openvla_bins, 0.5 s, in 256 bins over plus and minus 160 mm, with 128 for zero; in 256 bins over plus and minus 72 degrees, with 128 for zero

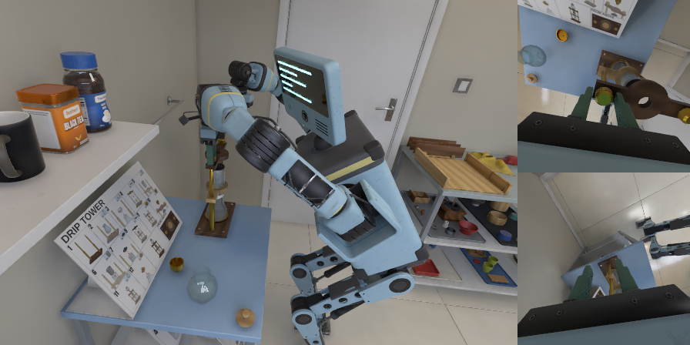R -89 -220 1222, -7 87 49, 95 21 -23, 41. L -158 -49 954, -7 87 49, 4 -48 87, 39. Base. Camera 754, 7 -87 -48

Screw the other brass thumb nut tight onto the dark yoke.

128 128 128 128 128 128 96 128 128 128 133 62 91 53 128 128 128
